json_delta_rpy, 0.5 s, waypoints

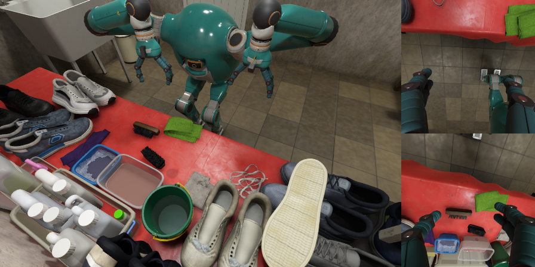R 494 24 188, 13 10 -99, -26 96 7, 98, tips 0 -59 146, 12 56 147, -12 56 147. L 385 371 191, 0 0 -100, 0 -100 0, 126, tips 0 75 145, 12 -74 147, -12 -74 147. Camera 955 469 611, -55 -30 -78, -46 89 -2

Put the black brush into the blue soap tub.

{"right": {"position": {"x": 95.3, "y": 28.1, "z": -47.3}, "rotation": {"roll": 4.7, "pitch": -15.6, "yaw": 26.3}, "grip": 0.55, "thumb": {"thumb_x": 0.0, "thumb_y": 13.4, "thumb_z": 0.1}, "index": {"index_x": 0.0, "index_y": -15.3, "index_z": 0.1}, "middle": {"middle_x": 0.0, "middle_y": -15.3, "middle_z": 0.1}}, "left": {"position": {"x": 0.6, "y": 0.0, "z": -1.4}}}
